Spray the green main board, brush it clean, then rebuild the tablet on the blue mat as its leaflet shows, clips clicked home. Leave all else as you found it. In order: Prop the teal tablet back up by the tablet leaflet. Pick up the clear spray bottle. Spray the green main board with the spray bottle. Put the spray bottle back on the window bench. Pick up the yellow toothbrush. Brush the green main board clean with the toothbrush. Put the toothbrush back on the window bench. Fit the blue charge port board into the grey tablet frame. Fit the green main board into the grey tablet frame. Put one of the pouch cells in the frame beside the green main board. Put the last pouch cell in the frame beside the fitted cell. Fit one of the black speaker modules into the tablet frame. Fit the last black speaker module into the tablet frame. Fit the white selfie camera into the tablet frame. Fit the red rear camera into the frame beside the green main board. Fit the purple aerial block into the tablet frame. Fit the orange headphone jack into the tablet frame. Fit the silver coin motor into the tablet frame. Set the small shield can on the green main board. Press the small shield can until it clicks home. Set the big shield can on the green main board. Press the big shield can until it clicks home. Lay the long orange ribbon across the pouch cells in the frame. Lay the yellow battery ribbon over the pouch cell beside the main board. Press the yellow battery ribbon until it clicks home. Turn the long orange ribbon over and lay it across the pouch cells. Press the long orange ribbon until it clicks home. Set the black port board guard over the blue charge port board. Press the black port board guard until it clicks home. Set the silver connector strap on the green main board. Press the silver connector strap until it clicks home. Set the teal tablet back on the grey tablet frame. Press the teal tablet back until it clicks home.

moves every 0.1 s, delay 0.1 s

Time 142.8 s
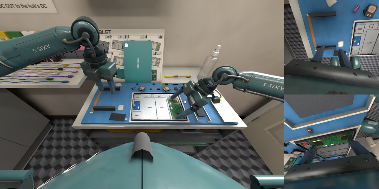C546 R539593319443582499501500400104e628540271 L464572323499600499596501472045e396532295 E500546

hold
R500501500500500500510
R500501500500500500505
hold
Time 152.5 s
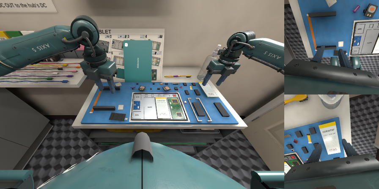C546 R593585351500600500600500501066e622535280 L464572323499600499596501472045e396532295 E500546

R498519500
R499519500
R500513500
R500507500
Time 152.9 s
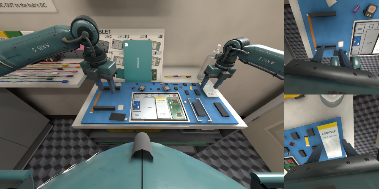C546 R593591351500600500600500501066e622537280 L464572323499600499596501472045e396532295 E500546

hold
R500500500500500501500
R500500500500500501483
hold
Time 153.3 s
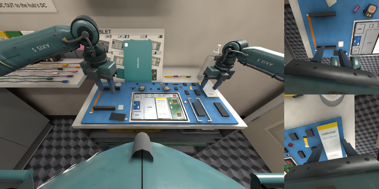C546 R593593351499600500600501501065e622538280 L464572323499600499596501472045e396532295 E500546

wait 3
R500499500500500500492
hold
hold
R500500500
R500499500
R500494500
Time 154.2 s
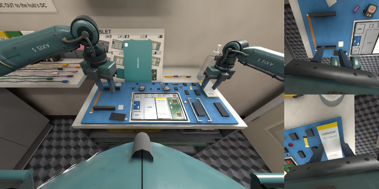C546 R593592351499600500600501501055e622538280 L464572323499600499596501472045e396532295 E500546

R498487499
R485484495500500499500
R471484489
R456487484e496492505
